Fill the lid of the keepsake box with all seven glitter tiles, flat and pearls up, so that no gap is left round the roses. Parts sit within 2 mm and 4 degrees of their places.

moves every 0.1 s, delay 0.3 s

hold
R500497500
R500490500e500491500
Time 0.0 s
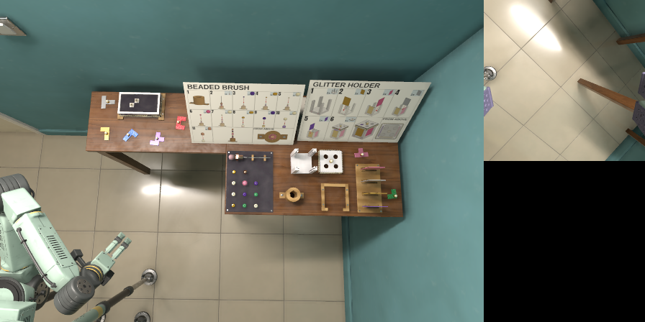C580 R399769224499594534569476568120e339727268

R500484500e500483500
R500483500e500480501
R500489500e500487501
hold
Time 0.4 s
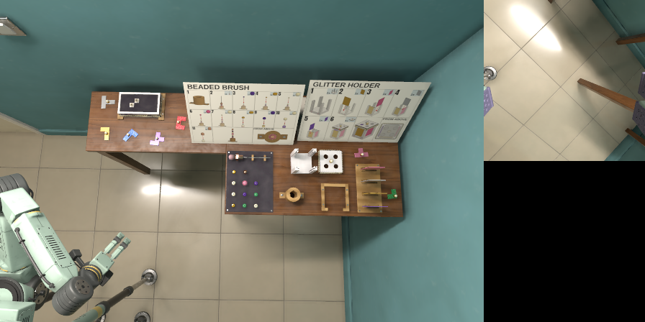C580 R399764224499594534569476568120e339723268

hold
hold
hold
hold
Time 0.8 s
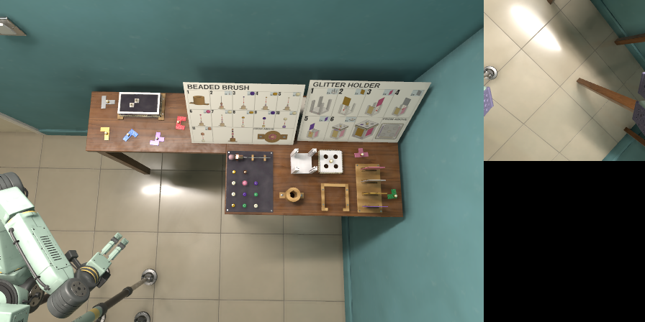C580 R399762224499594534569476568120e339720268

R498499508501501499487
R495500519503503499474
R490500535506505498500e472515510
R487500548508508497465e453511506
R484499555510509497500e437504499
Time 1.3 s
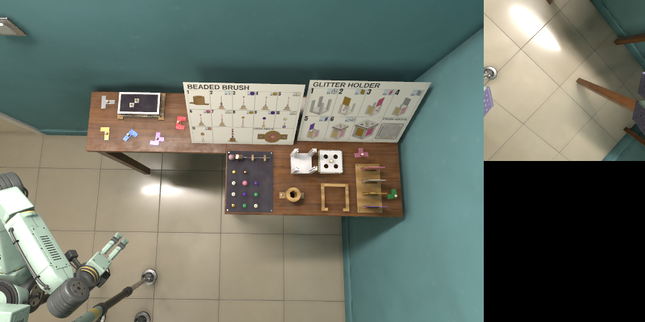C580 R399761226500594535570475567118e336722269

R483499558511509497468e437509497
R484499559511509497500e439511492
R484500560511509497473e442516491
R483499559512509498500e449523492
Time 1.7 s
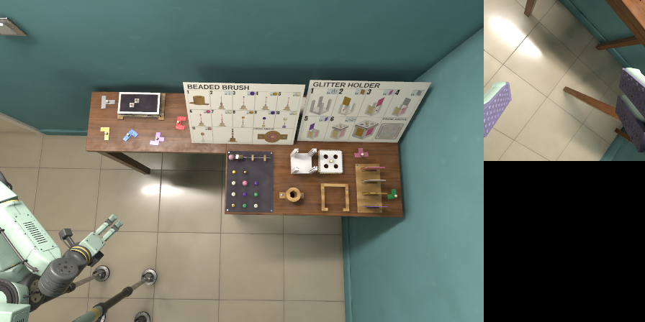C580 R393762246508589545576465555086e314727270

R484499558512508498479e456530494
R484499560512508498500
R484500560512508498480
R484501557512508498500
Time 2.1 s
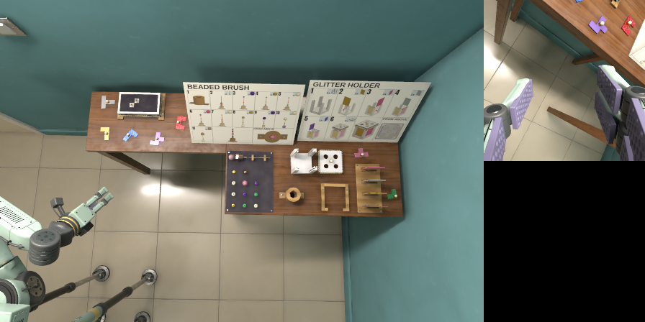C580 R387761271518581556580455539053e292736267

R485503553512507499500e470529488
R489505540510505499500
R493507527507503499500
R497505513
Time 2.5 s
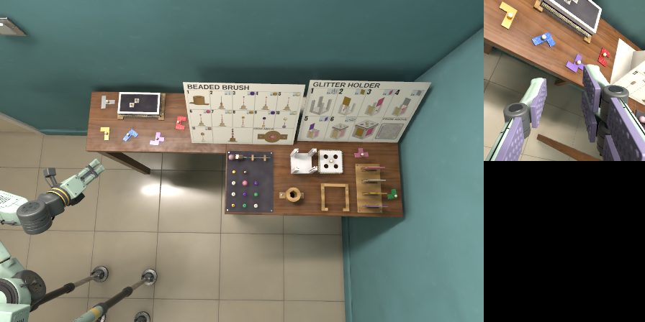C580 R380762296527570566583448522030e278750264

hold
hold
hold
B501499498
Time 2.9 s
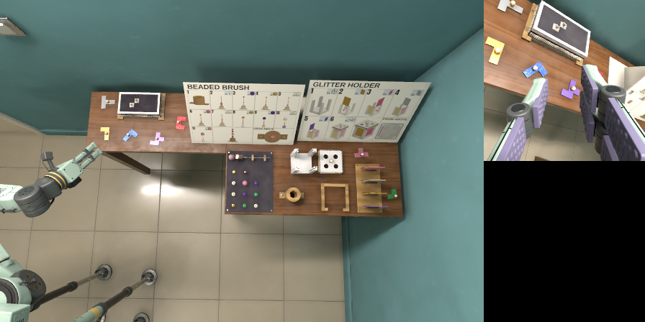C580 R377764305530565570583446515030e274755262

B502494490
B505487479
B508480469
B510474459
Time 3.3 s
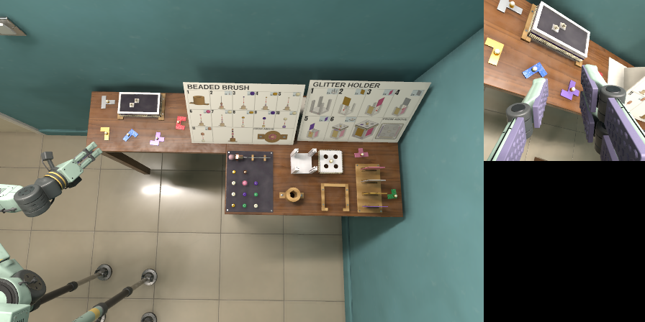C580 R378763305530564570583446514030e276755263

B511468450
B513464443
B514461439
B515459435
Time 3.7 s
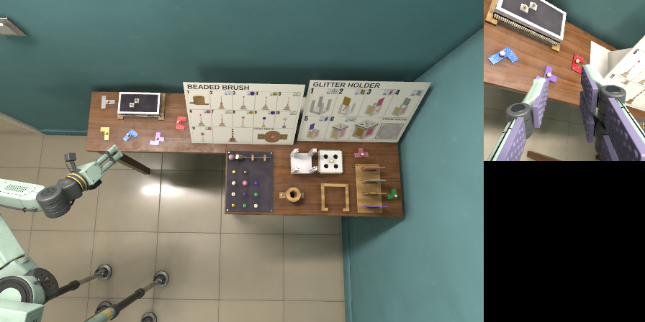C580 R404764302537564567584446506030e302755270

B515458433
B515457433
B514459436
B513461438
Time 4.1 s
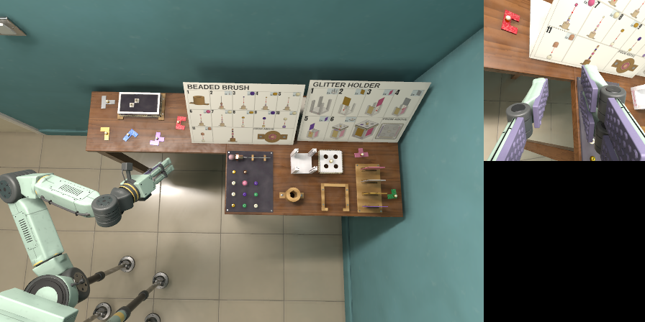C580 R451764288549565559584446490030e346755277

B512466445
B511471453
B509476462
B507482471
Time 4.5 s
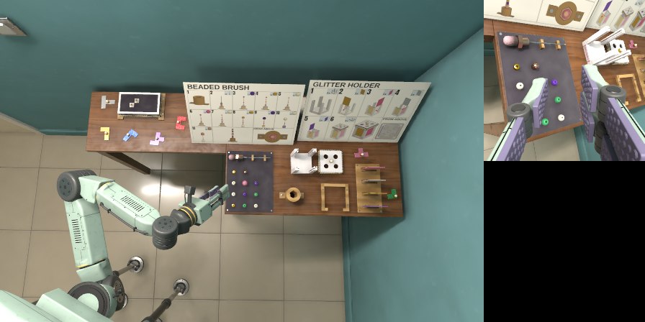C580 R496764266559565549580446475030e388755275

B504489482
B502495492
B504497498
B511493498
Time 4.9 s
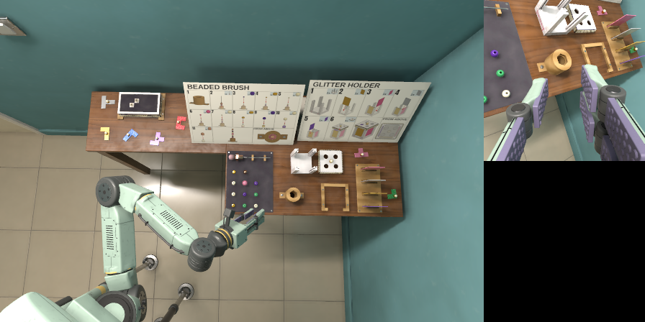C580 R518764250563565543577446467030e409755271

B519486496
B528480494
B534475493
B541470491
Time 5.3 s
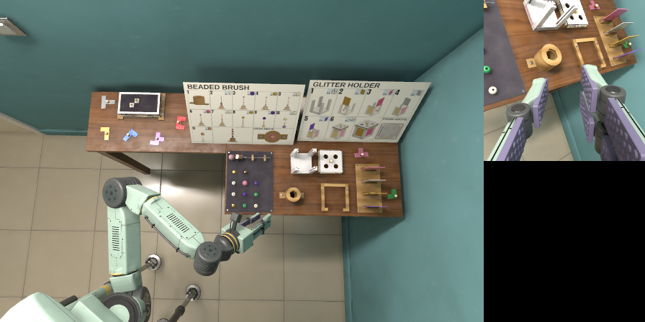C580 R522763250564564542577446466030e415755272

B546466490
B550463489
B553461489
B556459488
